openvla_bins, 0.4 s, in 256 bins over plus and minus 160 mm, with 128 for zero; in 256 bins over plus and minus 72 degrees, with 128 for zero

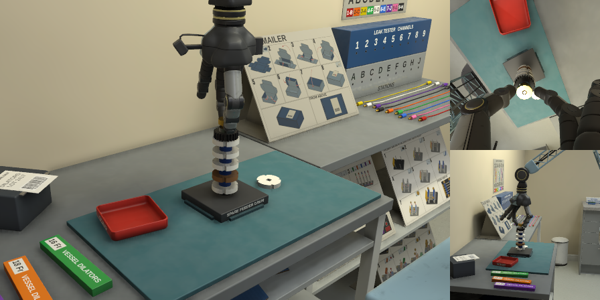R 3 -66 969, -2 92 38, -20 -38 90, 36, tips 0 -30 176, 30 124 157, 0 29 178, -30 122 160. Camera 505, 2 -92 -38

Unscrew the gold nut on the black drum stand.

128 128 128 126 190 154 60 128 128 128 128 128 128 128 128 128 128 128 128
